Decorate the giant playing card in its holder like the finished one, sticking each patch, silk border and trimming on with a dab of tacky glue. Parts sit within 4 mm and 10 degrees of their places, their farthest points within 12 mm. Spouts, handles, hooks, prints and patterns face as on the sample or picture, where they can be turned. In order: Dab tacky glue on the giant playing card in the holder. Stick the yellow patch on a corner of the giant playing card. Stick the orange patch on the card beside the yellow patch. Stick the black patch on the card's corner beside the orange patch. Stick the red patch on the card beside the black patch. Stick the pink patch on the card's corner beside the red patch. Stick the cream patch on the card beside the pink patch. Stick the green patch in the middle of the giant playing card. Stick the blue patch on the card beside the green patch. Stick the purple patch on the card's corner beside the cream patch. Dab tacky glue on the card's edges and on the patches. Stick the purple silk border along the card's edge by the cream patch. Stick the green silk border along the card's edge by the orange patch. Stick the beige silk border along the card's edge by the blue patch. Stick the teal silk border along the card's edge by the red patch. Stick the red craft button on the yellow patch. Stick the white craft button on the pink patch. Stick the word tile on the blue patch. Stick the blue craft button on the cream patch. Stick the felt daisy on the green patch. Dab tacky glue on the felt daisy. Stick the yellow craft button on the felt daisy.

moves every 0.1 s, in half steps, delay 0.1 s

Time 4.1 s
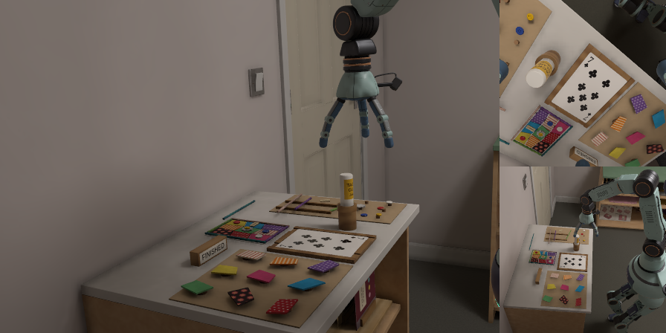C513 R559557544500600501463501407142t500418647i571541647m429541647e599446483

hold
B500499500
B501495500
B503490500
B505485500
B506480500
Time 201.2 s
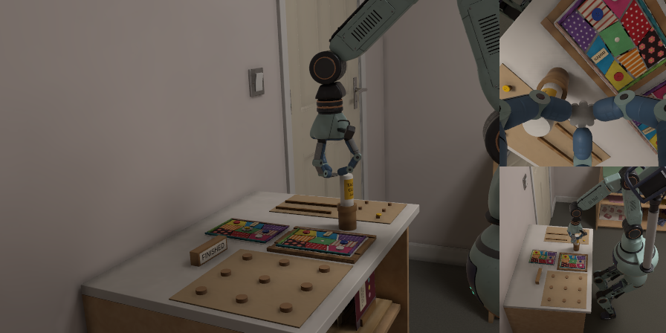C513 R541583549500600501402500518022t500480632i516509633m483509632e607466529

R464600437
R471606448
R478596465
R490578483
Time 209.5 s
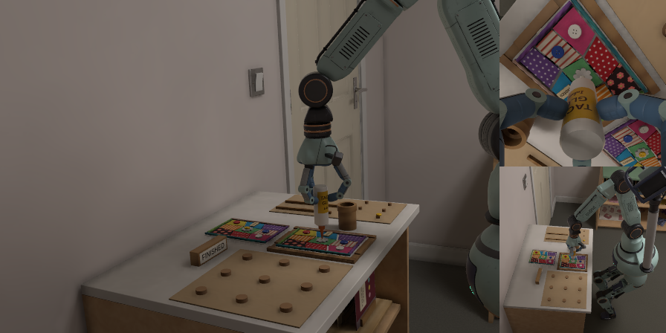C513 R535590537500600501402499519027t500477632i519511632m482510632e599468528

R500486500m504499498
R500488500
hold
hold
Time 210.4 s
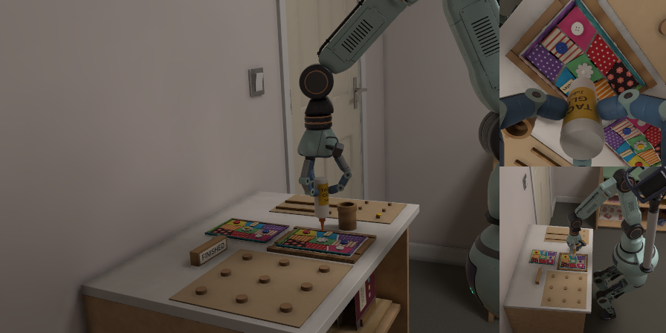C513 R536583540499600500402499519028t500477632i519511632m482510632e606466528

R548458567t500503498i494497497m506498497
R553458572t500504498i493496496
R552466567m507498497
R545482560
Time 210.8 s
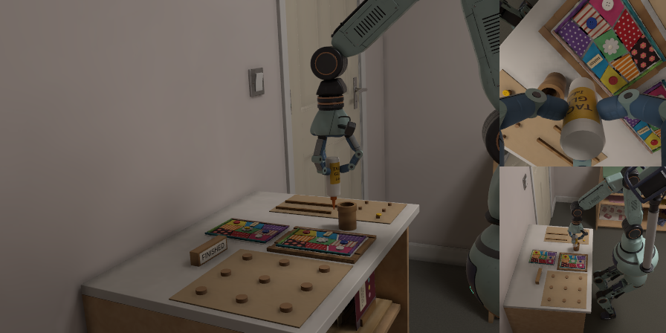C513 R547575554499600500402499519027t500478632i519511632m482510632e616463526

R534508547
R524532533
R512548516
R503554504
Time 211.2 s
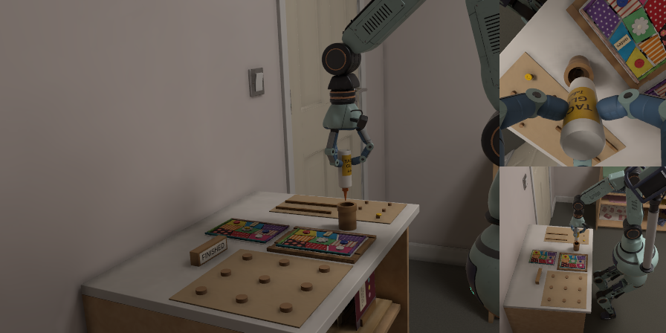C513 R554578563499600500402499519027t500478632i519511632m482510632e614464528

R500546500
R500538500
R500530500
R500524500
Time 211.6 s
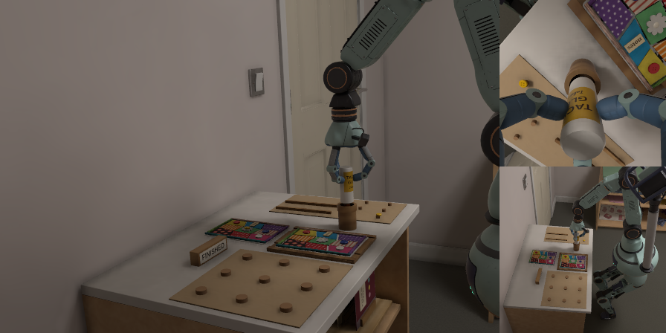C513 R554588563500600500402500519027t500478632i519511632m482510632e608466531

R500514500
hold
hold
hold
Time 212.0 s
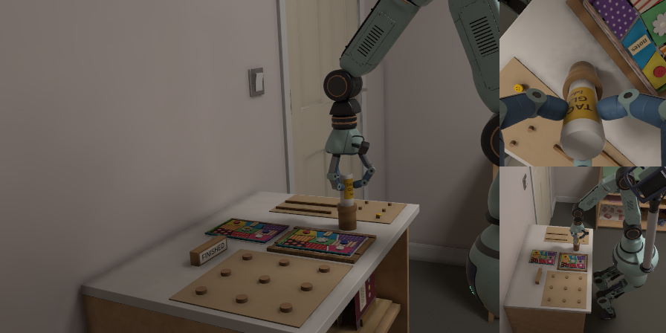C513 R554590563500600500402500519027t500478632i519511632m482510632e607466531

R500500500t500502499i496498498m503499498
Rt500500501i499500500m501500500
Rt500498500i502501500m498501500
Rt500496500i504502500m497502500
Rt500491500i507504500m492505500
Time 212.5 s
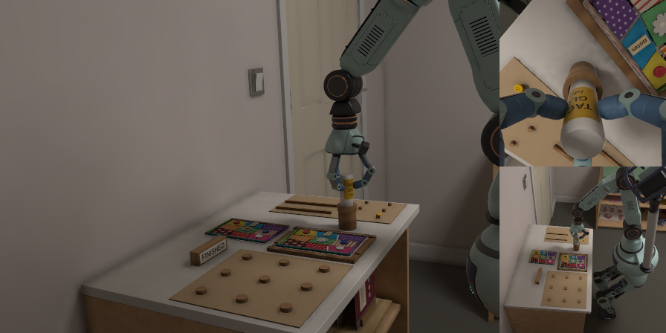C513 R554590563500600500402500519030t500476632i520512633m481511632e607466531

Rt500493500i507504500m492505500
Ri504503500m494503500
Rt500499500
hold
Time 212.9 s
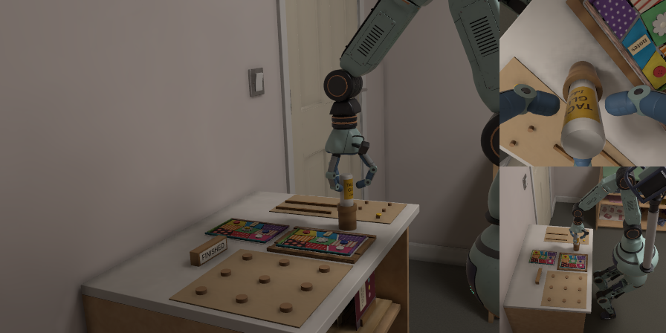C513 R554590563500600501402500519046t500469632i527516632m473515632e607466531

hold
R500478500
R500452498
R504430499
R514428500
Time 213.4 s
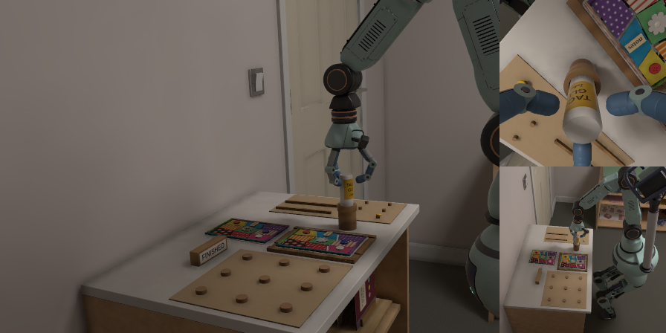C513 R554583563500600501402499519046t500469632i527516632m473515632e613464528

R542476500500498500500
R570536503500496500500
R578576520500496498500
R570590537500496498500
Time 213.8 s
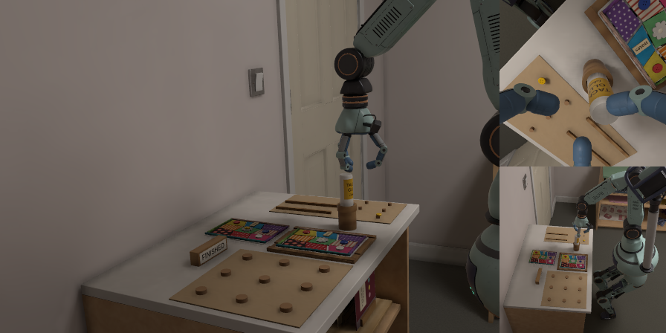C513 R564582564499600501401499517046t500469632i527516632m473515632e618463525

R556588552500496498500
R539578554500496500500
R523566537
R512550518
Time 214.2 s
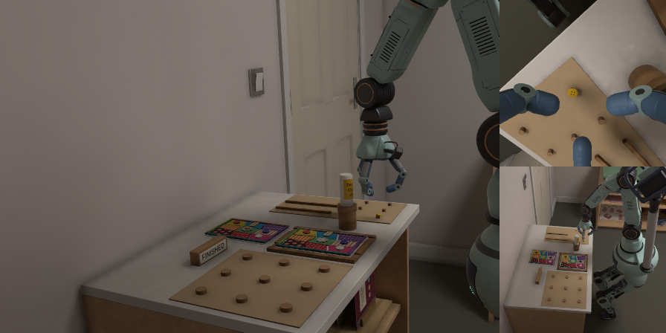C513 R575599573500600500401500514046t500469632i527516632m473515632e609466534

R505528507
hold
hold
hold
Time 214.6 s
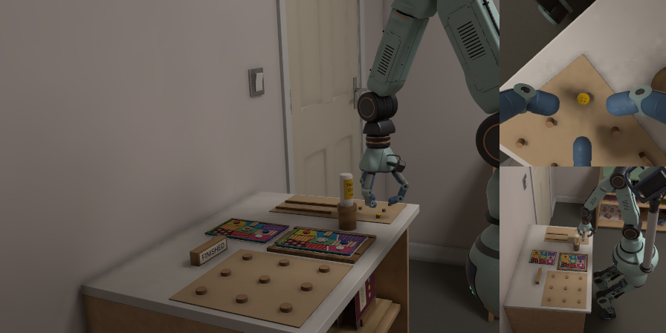C513 R576605575500600500401500514046t500469632i527516632m473515632e604468539

R498502500t500511500i491494500m510495500
R498506500
R500508500500498500500t500506500i494496500
R500508500t500502500i496498500
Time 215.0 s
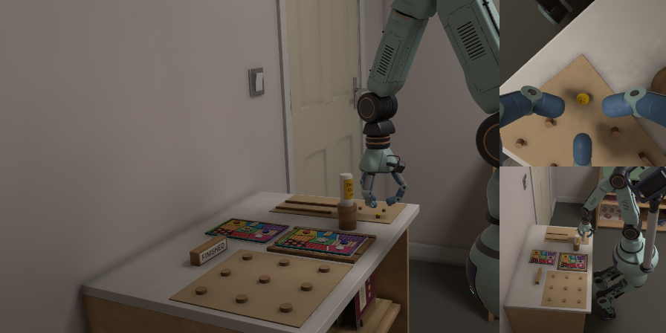C513 R576606575500600500401500514029t500478632i520511633m480511633e604469540

R500510500500498500500t500497500i499500500m501500500
R498512500t500502498i494497497m505497497
R498514500500498500500t500502500i499499500m500499500
R500514500t500504499i495497498m505497498
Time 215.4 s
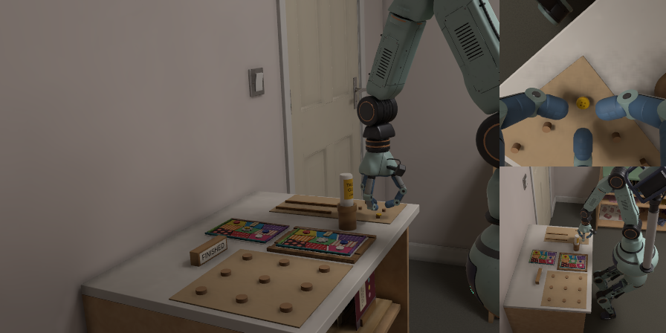C513 R576608575500600500401500513024t500478631i516510631m484509631e602470542

R500512498t500501501i502501501m498501501
R500510500m498501501
R500508500
R500508500
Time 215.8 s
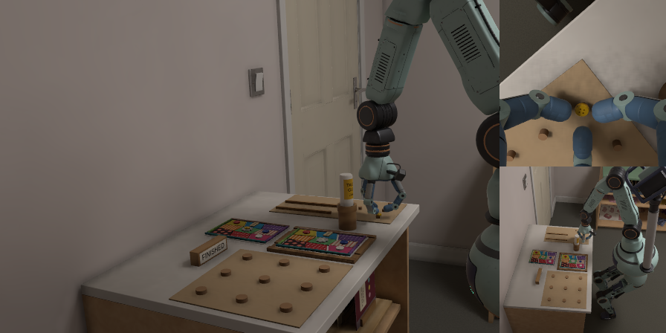C513 R576611575500600500401500512023t500480632i517510632m484509632e600471543

R500508500i500500501
R500508500
R500506500
R500504500
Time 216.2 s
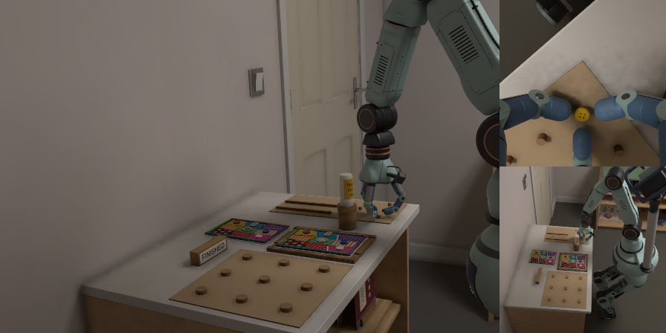C513 R576613575500600500401500512024t500480632i517510633m483510632e599472544

hold
hold
Rt500505501i495497500m504498501
hold
Rt500505500m504498500
